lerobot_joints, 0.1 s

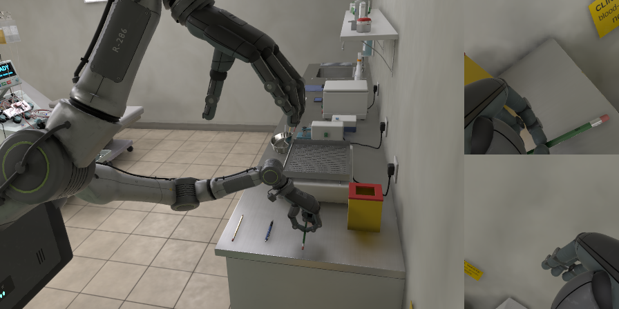R joints 121 9 35 14 -115 25, 710 22 1567, 0 0 -100, 100 0 0, 114, tips 18 -13 147, 25 124 148, 5 125 149, -15 125 145, -33 123 122. L joints 33 50 73 47 -73 -2, 733 606 948, 0 1 -100, -100 -4 0, 0, tips 21 -46 128, 23 -64 130, 8 -54 75, -12 -51 67, -26 -49 61. Torso joints 759. Camera 854 -537 1747, -28 87 -40, 96 27 -7
{"right_j1.pos": 121.3, "right_j2.pos": 8.6, "right_j3.pos": 34.9, "right_j4.pos": 13.8, "right_j5.pos": -115.3, "right_j6.pos": 25.3, "right_grip.pos": 100, "right_thumb_x.pos": 17.7, "right_thumb_y.pos": -12.6, "right_thumb_z.pos": 147.0, "right_index_x.pos": 25.1, "right_index_y.pos": 124.1, "right_index_z.pos": 148.4, "right_middle_x.pos": 4.7, "right_middle_y.pos": 124.6, "right_middle_z.pos": 149.1, "right_ring_x.pos": -14.9, "right_ring_y.pos": 125.1, "right_ring_z.pos": 144.7, "right_little_x.pos": -33.4, "right_little_y.pos": 122.9, "right_little_z.pos": 122.4, "left_j1.pos": 32.7, "left_j2.pos": 50.0, "left_j3.pos": 72.7, "left_j4.pos": 47.0, "left_j5.pos": -72.7, "left_j6.pos": -1.5, "left_grip.pos": 0, "left_thumb_x.pos": 21.1, "left_thumb_y.pos": -46.5, "left_thumb_z.pos": 128.1, "left_index_x.pos": 23.4, "left_index_y.pos": -63.8, "left_index_z.pos": 130.4, "left_middle_x.pos": 7.9, "left_middle_y.pos": -53.7, "left_middle_z.pos": 75.0, "left_ring_x.pos": -11.8, "left_ring_y.pos": -51.0, "left_ring_z.pos": 67.2, "left_little_x.pos": -26.0, "left_little_y.pos": -49.1, "left_little_z.pos": 61.1, "t1.pos": 758.6}

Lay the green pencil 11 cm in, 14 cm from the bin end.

{"right_j1.pos": 121.2, "right_j2.pos": 8.6, "right_j3.pos": 35.0, "right_j4.pos": 13.8, "right_j5.pos": -115.3, "right_j6.pos": 25.3, "right_grip.pos": 100, "right_thumb_x.pos": 17.7, "right_thumb_y.pos": -12.6, "right_thumb_z.pos": 147.0, "right_index_x.pos": 25.1, "right_index_y.pos": 124.1, "right_index_z.pos": 148.4, "right_middle_x.pos": 4.7, "right_middle_y.pos": 124.6, "right_middle_z.pos": 149.1, "right_ring_x.pos": -14.9, "right_ring_y.pos": 125.1, "right_ring_z.pos": 144.7, "right_little_x.pos": -33.4, "right_little_y.pos": 122.9, "right_little_z.pos": 122.4, "left_j1.pos": 24.8, "left_j2.pos": 56.2, "left_j3.pos": 82.9, "left_j4.pos": 52.7, "left_j5.pos": -72.6, "left_j6.pos": 4.3, "left_grip.pos": 0, "left_thumb_x.pos": 21.7, "left_thumb_y.pos": -53.4, "left_thumb_z.pos": 124.7, "left_index_x.pos": 23.7, "left_index_y.pos": -56.6, "left_index_z.pos": 126.0, "left_middle_x.pos": 8.0, "left_middle_y.pos": -53.3, "left_middle_z.pos": 75.3, "left_ring_x.pos": -11.9, "left_ring_y.pos": -51.2, "left_ring_z.pos": 67.1, "left_little_x.pos": -25.2, "left_little_y.pos": -48.3, "left_little_z.pos": 61.8, "t1.pos": 758.6}
